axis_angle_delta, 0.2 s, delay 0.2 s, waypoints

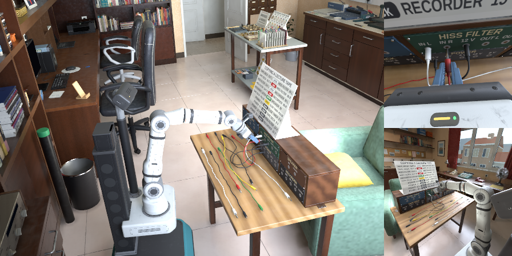R 658 81 880, 67 11 -73, 17 -99 0, 12. Camera 257 -1567 1862, 3 88 -47, 100 -7 -7

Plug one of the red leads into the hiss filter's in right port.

position: 1.3 0.2 0.0; rotation: 0.30 0.21 -0.93 0.5; gripper: 0.0
